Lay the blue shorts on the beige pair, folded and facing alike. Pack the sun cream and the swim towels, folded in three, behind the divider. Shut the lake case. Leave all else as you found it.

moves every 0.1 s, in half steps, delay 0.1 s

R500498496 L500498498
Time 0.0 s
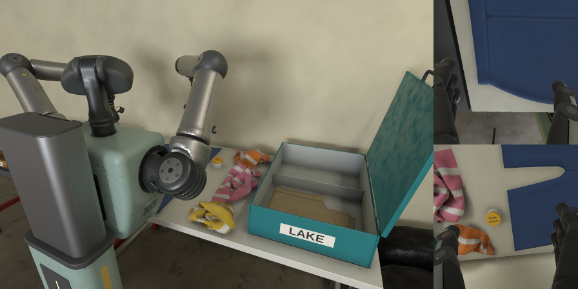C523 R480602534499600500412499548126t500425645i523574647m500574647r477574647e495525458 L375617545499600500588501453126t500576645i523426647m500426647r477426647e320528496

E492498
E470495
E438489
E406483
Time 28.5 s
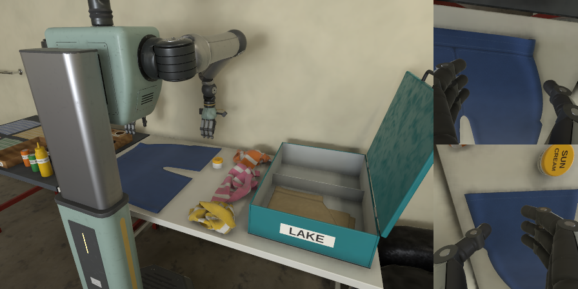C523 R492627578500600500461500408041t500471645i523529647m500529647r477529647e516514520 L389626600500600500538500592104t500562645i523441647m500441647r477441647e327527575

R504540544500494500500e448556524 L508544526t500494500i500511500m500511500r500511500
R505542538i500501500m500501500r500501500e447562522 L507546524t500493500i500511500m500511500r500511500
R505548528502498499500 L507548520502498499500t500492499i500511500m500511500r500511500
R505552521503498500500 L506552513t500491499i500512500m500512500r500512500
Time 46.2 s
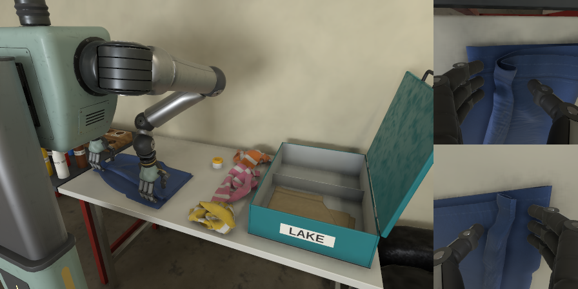C523 R438650478507599515449517416061t500460645i523538646m500538647r477538647e494539472 L360650544507599515548483586060t500540645i523462647m500462647r477462647e294538520

R502502499481498508500 L503500500482500510500
R504502499478498511500 L503500500479500512500e546500527
R503502500476498512500 L503500500476500512500
R502502499476496512500 L500500497476500512500
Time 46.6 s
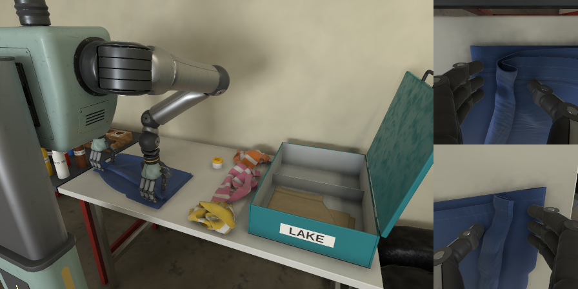C523 R438651478501600501450501414061t500460645i523538646m500538647r477538647e497538470 L360651544500600501549499587060t500540645i523462647m500462647r477462647e300538524

R497502492482496510500 L497500492482500510500
R492502486487498506500 L495498486487500506500
R490500475493500505500 L491498477492500503500
R487500470 L488498472497500502500
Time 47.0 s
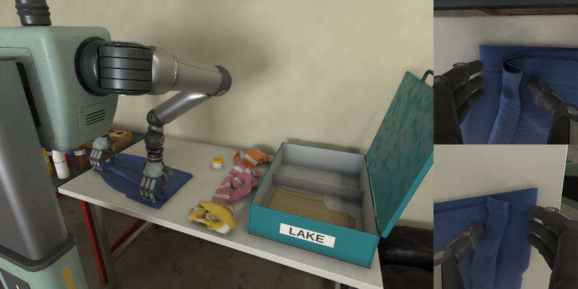C523 R437652476494599488452487413061t500460645i523538646m500538647r477538647e499538469 L359651542495599488548513587060t500540645i523462647m500462647r477462647e307539528

R487500468 L485500469
R486498466e493502505 L487500468
R487498470 L487500470
R485498469 L487498470
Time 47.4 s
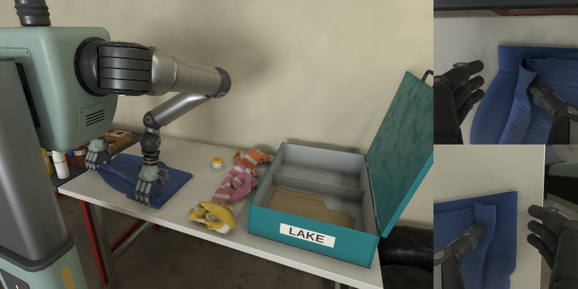C523 R434652469494599488452486413061t500460645i523538646m500538647r477538647e498539469 L356651536494599488548514587060t500540645i523462647m500462647r477462647e304539526

R487500468 L485498469
R487500468 L487500468e489494495
R486500466 L487500468
R484500467t500501500 L488498469
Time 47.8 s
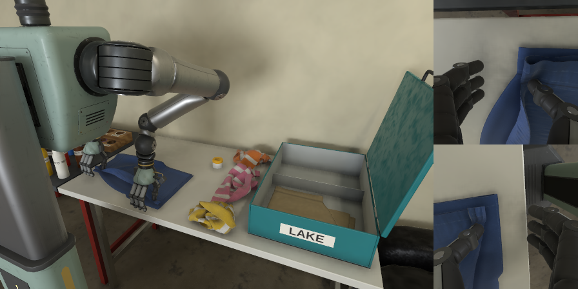C523 R430652463494599488452486413061t500460645i523538646m500538647r477538647e497541469 L353652529494599487548514587060t500540645i523462647m500462647r477462647e300538524

R487500470 L487498470t500499500
R489498474 L489498474
R491498477 L491500477
R492500481 L493498483
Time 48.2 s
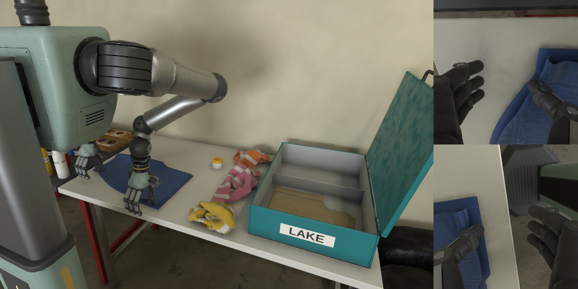C523 R427652457494599488452486413060t500460645i523538646m500538647r477538647e495543469 L350652523494599487548514587060t500540645i523462647m500462647r477462647e297538522

L496498491
R499498496
hold
hold
